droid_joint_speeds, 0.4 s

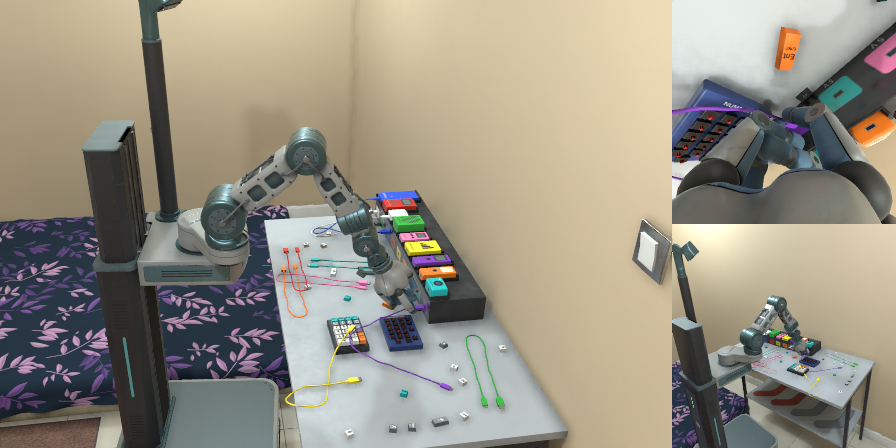R joints 60 -57 43 113 -5 -7 -9, 634 -139 38, 52 7 -85, 85 10 53, 0, tips 0 21 128, 10 0 158, 0 -19 96, -10 0 158. Torso joints 588. Base. Camera 322 -1707 1115, 6 89 -46, 100 -6 2

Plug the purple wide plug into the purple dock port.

[-0.05, 0.03, 0.04, -0.07, 0.03, 0.03, 0.04, 1.00, 0.000, 0.000, 0.000, 0.016, 0.000, 0.006, 0.000, 0.000, 0.000, -0.015, 0.000, 0.010, 0.000, 0.000, 0.000, 0.000]
